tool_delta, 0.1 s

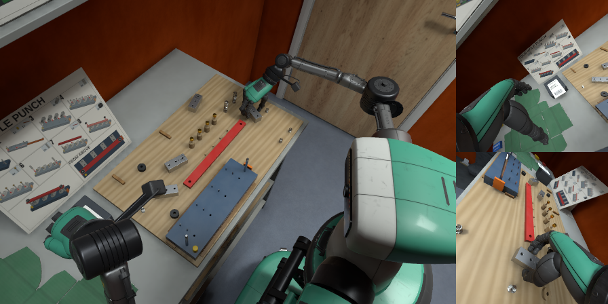R 177 936 820, -1 100 0, -85 -1 -53, 41, tips 15 19 124, 23 74 126, 7 75 125, -10 40 66, -21 39 59. L -188 593 192, 0 100 0, 83 0 -56, 96, tips 15 12 123, 21 -106 124, 4 -106 125, -13 -107 122, -28 -104 102. Base. Camera 1813, 7 83 56, 100 -8 0

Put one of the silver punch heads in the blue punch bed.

R500500500499500500499t500500500r500500499l500500500 L500500500 B500500500
